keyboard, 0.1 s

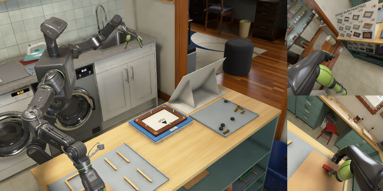R -241 964 819, 0 100 1, 63 0 -77, 25, tips 15 27 125, 24 67 126, 6 67 126, -10 40 66, -21 39 60. L -116 730 1970, 0 100 0, -100 0 -7, 96, tips 15 12 123, 21 -106 124, 4 -106 125, -13 -107 122, -28 -104 102. Base. Camera 1061, -3 50 86, 100 6 0

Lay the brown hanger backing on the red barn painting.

R> a1 f6 s3 x1
